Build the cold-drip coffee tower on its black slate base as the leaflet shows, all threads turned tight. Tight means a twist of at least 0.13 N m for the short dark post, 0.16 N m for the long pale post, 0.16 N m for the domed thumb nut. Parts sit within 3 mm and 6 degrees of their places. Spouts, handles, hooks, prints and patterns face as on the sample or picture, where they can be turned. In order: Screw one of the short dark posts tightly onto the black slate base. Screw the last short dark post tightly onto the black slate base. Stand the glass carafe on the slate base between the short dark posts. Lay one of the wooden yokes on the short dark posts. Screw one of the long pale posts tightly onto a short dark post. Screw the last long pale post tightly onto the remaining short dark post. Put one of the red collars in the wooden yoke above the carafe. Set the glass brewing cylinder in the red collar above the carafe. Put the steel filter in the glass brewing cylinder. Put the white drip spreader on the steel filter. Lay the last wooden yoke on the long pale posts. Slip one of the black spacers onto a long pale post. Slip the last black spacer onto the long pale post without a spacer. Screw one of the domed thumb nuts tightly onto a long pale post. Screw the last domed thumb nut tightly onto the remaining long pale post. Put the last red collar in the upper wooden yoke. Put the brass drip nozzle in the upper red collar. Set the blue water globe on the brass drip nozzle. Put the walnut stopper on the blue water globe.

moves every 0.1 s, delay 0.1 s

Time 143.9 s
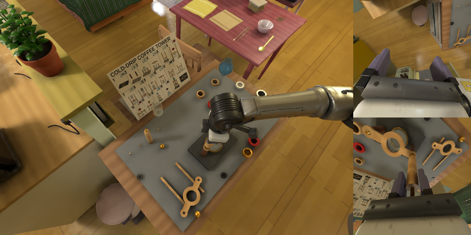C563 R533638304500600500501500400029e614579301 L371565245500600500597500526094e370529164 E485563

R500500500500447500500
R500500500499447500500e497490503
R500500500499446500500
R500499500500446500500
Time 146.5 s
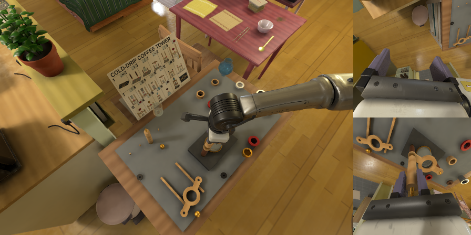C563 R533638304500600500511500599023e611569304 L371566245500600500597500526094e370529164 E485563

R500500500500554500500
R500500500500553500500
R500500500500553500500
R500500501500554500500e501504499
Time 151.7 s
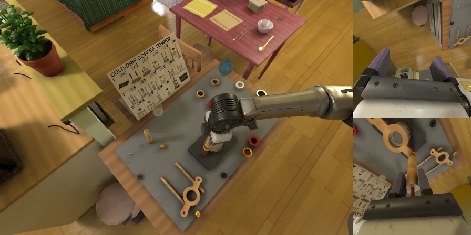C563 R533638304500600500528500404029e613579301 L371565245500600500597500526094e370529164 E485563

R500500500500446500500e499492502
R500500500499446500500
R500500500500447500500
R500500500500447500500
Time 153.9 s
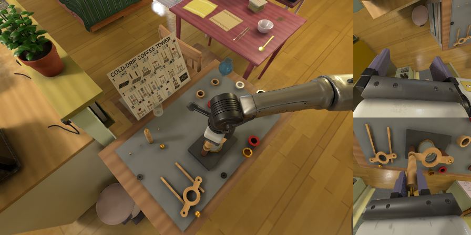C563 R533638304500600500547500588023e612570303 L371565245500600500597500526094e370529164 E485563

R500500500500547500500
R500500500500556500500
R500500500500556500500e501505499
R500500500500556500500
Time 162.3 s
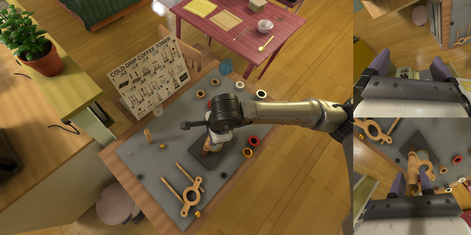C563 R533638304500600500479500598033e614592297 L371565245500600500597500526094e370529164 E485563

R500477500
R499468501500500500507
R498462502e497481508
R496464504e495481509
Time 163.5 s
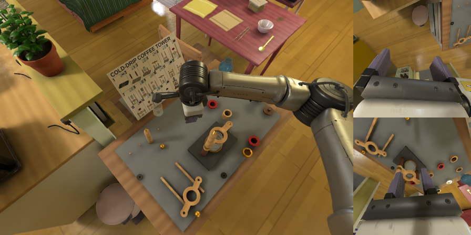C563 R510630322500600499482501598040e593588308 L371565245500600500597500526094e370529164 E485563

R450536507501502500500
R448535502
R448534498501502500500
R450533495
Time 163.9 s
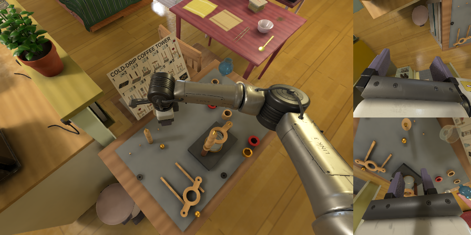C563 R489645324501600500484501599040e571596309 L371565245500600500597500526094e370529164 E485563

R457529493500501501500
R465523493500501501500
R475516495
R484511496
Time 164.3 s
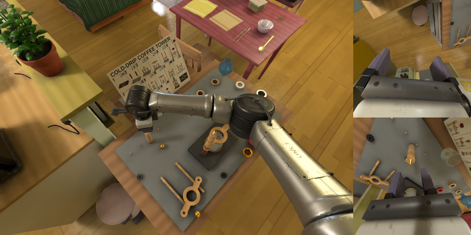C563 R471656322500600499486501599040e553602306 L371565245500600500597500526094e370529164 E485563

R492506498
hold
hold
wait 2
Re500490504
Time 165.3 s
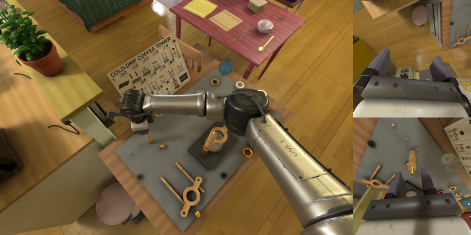C563 R468658321500600500486500599040e547596307 L371565245500600500597500526094e370529164 E485563

Re494472507
Re491470506
Re489470504
Re491477502
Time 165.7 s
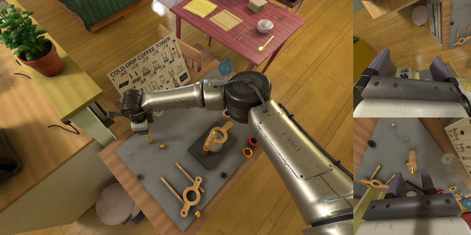C563 R468658321500600500486500599040e544584310 L371565245500600500597500526094e370529164 E485563

hold
hold
hold
R500505500
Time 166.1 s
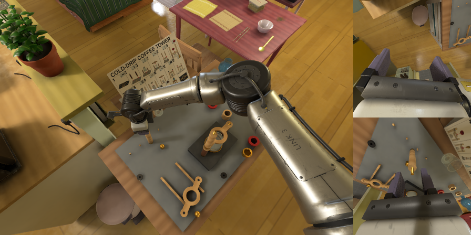C563 R468658321500600500486500599040e542578311 L371566245500600500597500526094e370529164 E485563

R500512500
R500521499
R500528500
R500531500
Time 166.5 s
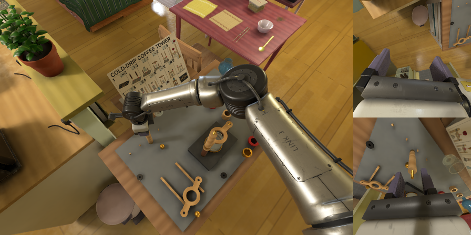C563 R468663321500600500486500599040e541581310 L371566245500600500597500526094e370529164 E485563

R500527500
R500520500
R500513500
R500506500
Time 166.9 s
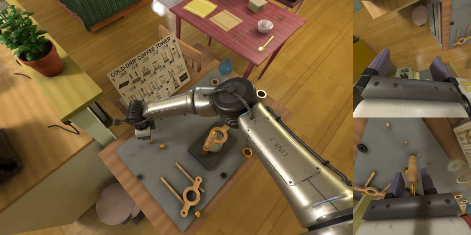C563 R469674321500600500486500599040e539589307 L371566245500600500597500526094e370529164 E485563

hold
hold
R500500500500500500475
hold
hold
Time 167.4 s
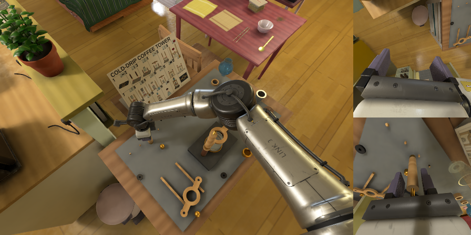C563 R468676321500600500486500599040e539590307 L371566245500600500597500526094e370529164 E485563

hold
hold
hold
hold
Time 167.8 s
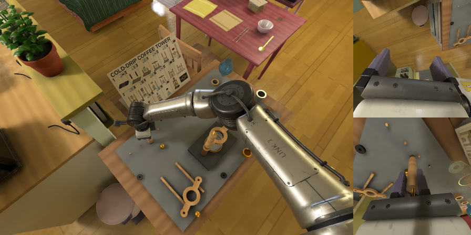C563 R468676321500600500486500599023e539590307 L371566245500600500597500526094e370529164 E485563

hold
R500494500
R500486500
R502478502500497500500
R504474503500492500500
R509476505500484500500
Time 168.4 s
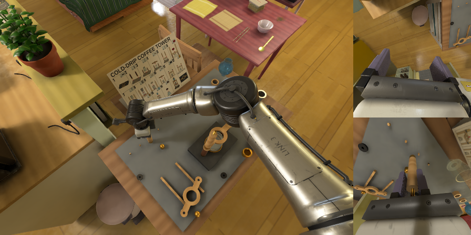C563 R469671321500600500484500599023e540587308 L371566245500600500597500526094e370529164 E485563

R513482507500476500500
R517488509500468500500
R520489510500463500500
R522490511500460500500e520487506
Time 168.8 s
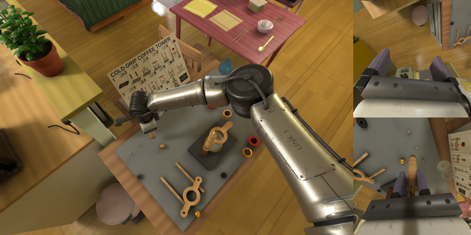C563 R474663324500600500452500588023e546580312 L371566245500600500597500526094e370529164 E485563

R522491511500460500500
R521490512500460500500
R522490511500459499500
R522490511500459500500
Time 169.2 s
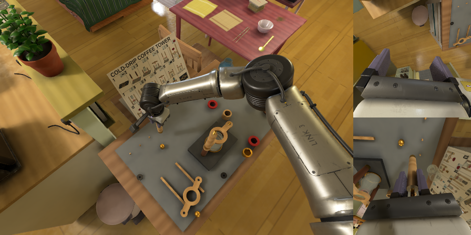C563 R483658329500600500412500547023e555576314 L371565245500600500597500526094e370529164 E485563

R522490511500460500500
R521490511500460500500
R521490510500459500500
R522490509500459500500
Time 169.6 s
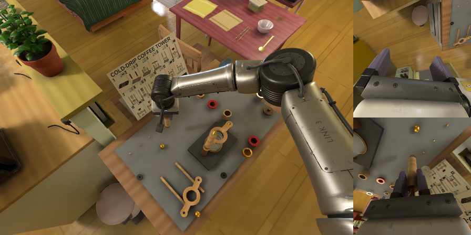C563 R492654333500600500401500489023e564572315 L371565245500600500597500526094e370529164 E485563

R523490508500459500500e518489501
R522490507500459500500
R522490506500459500500
R522490505500460500500
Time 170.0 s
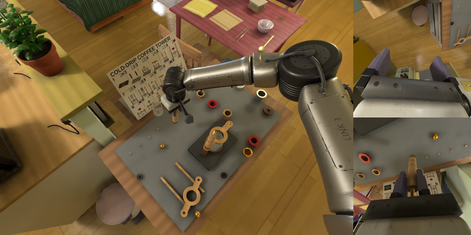C563 R502649337500600500425500434023e572568315 L371565245500600500597500526094e370529164 E485563

R522490504500460500500
R523491503500459500500
R523491502500459500500
R523490501500459500500e521490496
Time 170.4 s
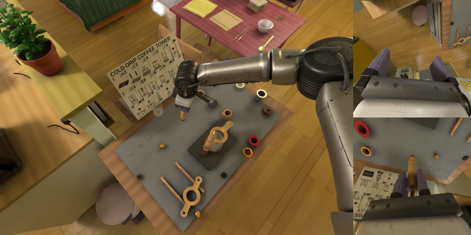C563 R512645339500600500475500403023e582565314 L371565245500600500597500526094e370529164 E485563

R522490501500459500500
R522490500500460500500
R523491498500460499500
R523490497500459500500
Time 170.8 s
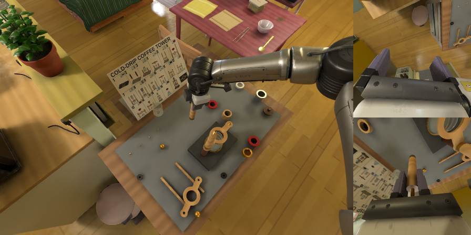C563 R521642339500600500535500406023e591562312 L371566245500600500597500526094e370529164 E485563

R523490497499459500500
R524490495500459500500e523491491
R523490495500460500500e521489491
R524490494500460499500
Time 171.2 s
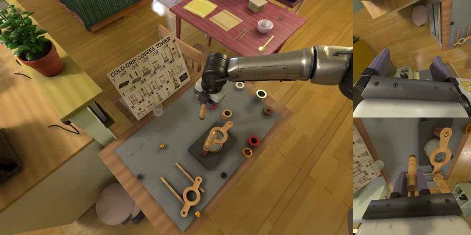C563 R531637337500600500582500443023e601560309 L371565245500600500597500526094e370529164 E485563

R523490494500459499500
R523490493500459500500
R523491493499459500500
R524491494500459500500
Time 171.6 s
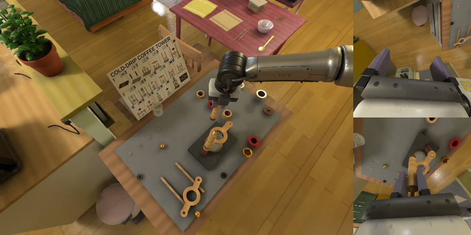C563 R541633334500600500600500499023e611557304 L371565245500600500597500526094e370529164 E485563

R523490494500460500500e521494486
R523490494500461500500e518494487
R521492494500463500500
R517498495500470500500
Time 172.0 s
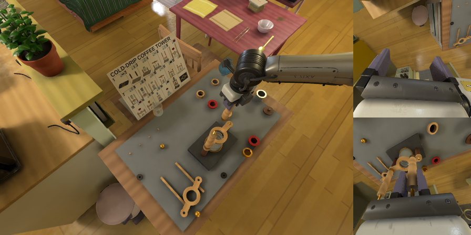C563 R551629332500600500584500555023e620555298 L371565245500600500597500526094e370529164 E485563

R513503497500477499500
R508508498500485499500
R504511498500493500500
R501508499500497500500
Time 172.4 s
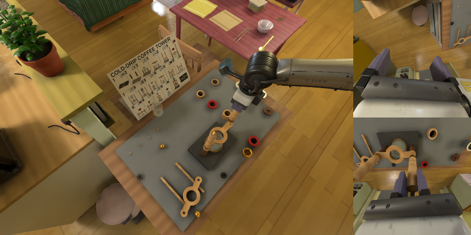C563 R557630330500600500559499581023e625556294 L371566245500600500597500526094e370529164 E485563

R501502500500499500500
hold
R500500500
hold
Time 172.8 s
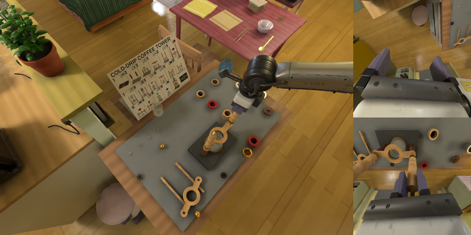C563 R558632330500600500557500582023e625557294 L371566245500600500597500526094e370529164 E485563

hold
hold
R500503500
R499507500
R499509499
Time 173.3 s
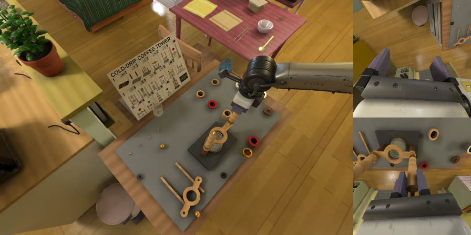C563 R558633330500600500557500582023e625557294 L371566245500600500597500526094e370529164 E485563

R499510499
R500509500
R500506501
R500503500
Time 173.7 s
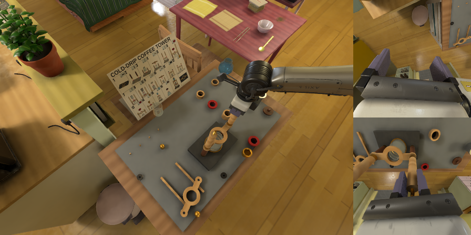C563 R557637330500600500557500582023e624559295 L371566245500600500597500526094e370529164 E485563

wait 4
R500501500500500500510
R500501500500500500506
R502500499
R503500498500500500490
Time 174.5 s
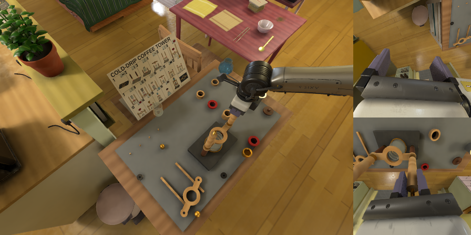C563 R558638330500600500557500582023e624559295 L371566245500600500597500526094e370529164 E485563

R503500498500500500487
hold
hold
R501500499500504500500
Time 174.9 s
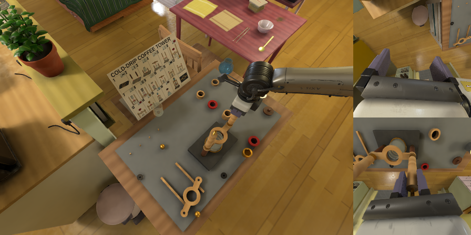C563 R558638329500600500557500582023e625559295 L371566245500600500597500526094e370529164 E485563

R501500499500522500500e500497500
R501500499500541500500
R501500499500551500500
R500500499500554500500
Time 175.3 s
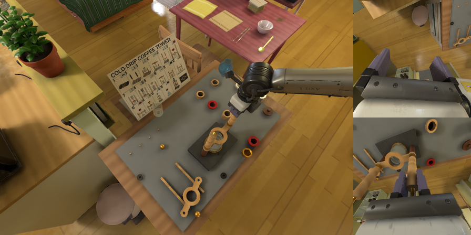C563 R558638330500600500584500554023e625560295 L371566246500600500597500526094e369530164 E485563

R500500498500554500500e501500499
R500500498500554500500
R499500498500554500500
R498500498500554500500e500501500
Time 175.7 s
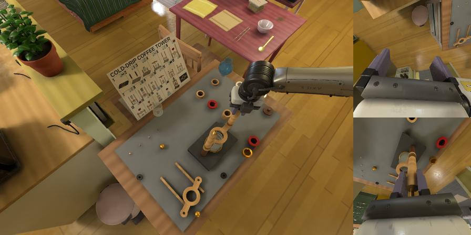C563 R559637330500600500598500478023e625559294 L371565245500600500597500526094e370529164 E485563

R498500498500553500500
R498500499500553500500
R498500499500554500500e500501500
R498500499500554500500
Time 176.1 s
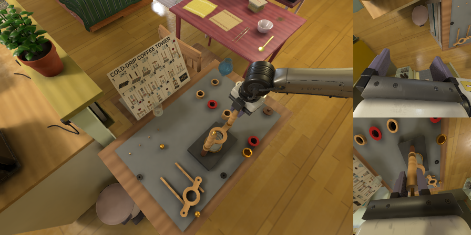C563 R559637329500600500554500416023e626561294 L371565245500600500597500526094e370529164 E485563

R497500499500554500500
R497500499500554500500e499500501
R498500500500554500500
R498500500500554500500
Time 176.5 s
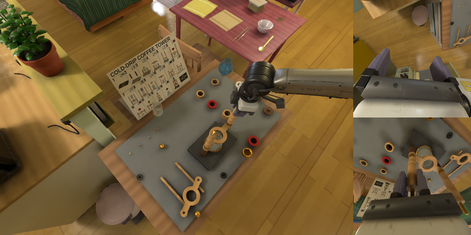C563 R559637329500600500478500402023e626561294 L371565245500600500597500526094e370529164 E485563

R498500500500554500500e498501501
R498500501500553500500
R499500501500553500500
R499500501500554500500
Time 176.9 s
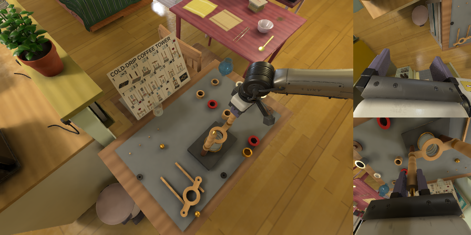C563 R559637329500600500416500446023e626562294 L371565245500600500597500526094e370529164 E485563

R499500501500554500500e498501501
R500500502500554500500
R500500502500554500500
R501500502500554500500e501502500
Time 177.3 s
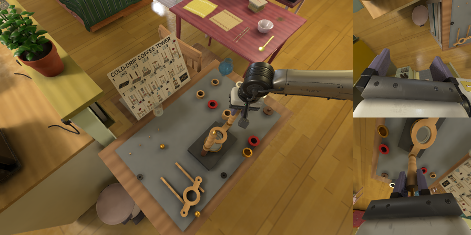C563 R558638329500600500402500521023e626563294 L371566245500600500597500526094e370529164 E485563

R501500502500554500500
R502500502500554500500
R502500501500554500500e501500500
R502500501500554500500
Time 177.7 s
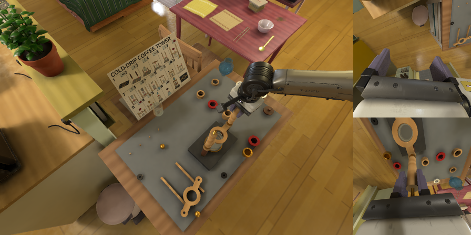C563 R558637329500600500446500584023e626564294 L371565245500600500597500526094e370529164 E485563

R502500500500554500500
R502500500500551500510
R502500500500533500506
hold
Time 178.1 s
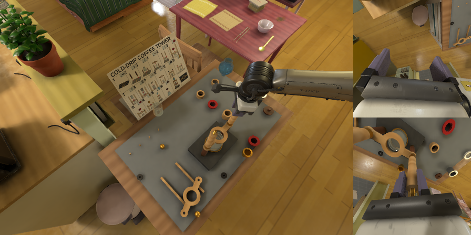C563 R558637329500600500516500599023e627564293 L371565245500600500597500526094e370529164 E485563

hold
R501500499500497500500
R500500500500478500500e499496501
R500500500500458500500
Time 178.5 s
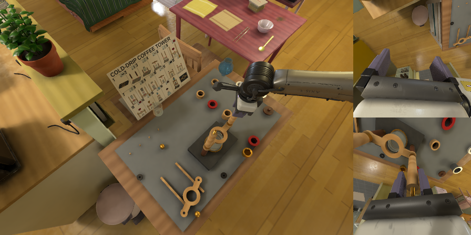C563 R559637329500600500515500599029e627565293 L371565245500600500597500526094e370529164 E485563

R499499501500448500500
R500501500500447500500e500497501
R500500500500447500500
R500500500500446500500
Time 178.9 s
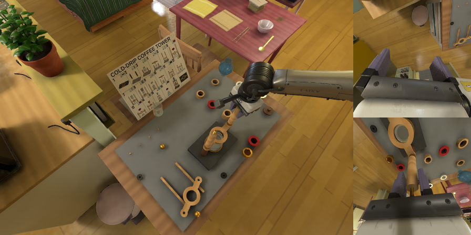C563 R559638329500600500444500583029e626564293 L371566245500600500597500526094e370529164 E485563

R500500500500446500500
R500500500500446500500e500497501
R500499500500446500500
R500499500500446500500
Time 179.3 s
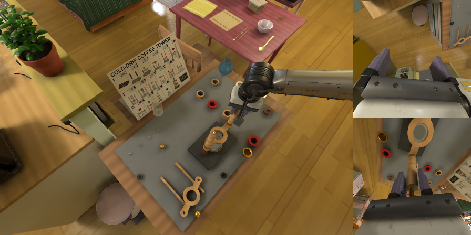C563 R558638329500600500401500517029e626563294 L371565245500600500597500526094e370529164 E485563

R500501500500447500500e499497501 Le501500500
R500500500500447500500
R500499500500446500500
R500500500500446500500
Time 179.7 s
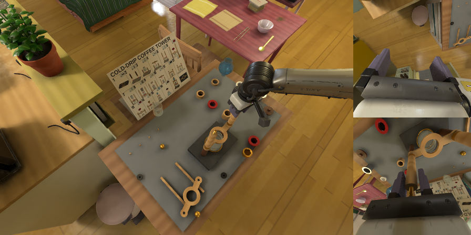C563 R558637329500600500418500442029e626562294 L371565245500600500597500526094e370529164 E485563

R500501500500446500500e500497500
R500500500500446500500
R500499500500447500500
R500500500500447500500e500497500
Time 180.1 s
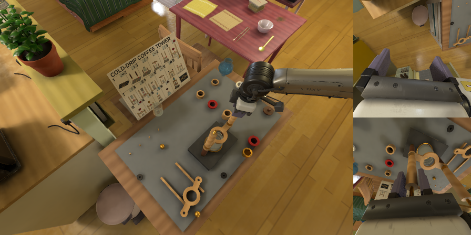C563 R558637329500600500484500401029e626561294 L371565245500600500597500526094e370529164 E485563

R500500500500446500500
R500500500500446500500
R500501500499446500500
R500500500500447500500e498498501
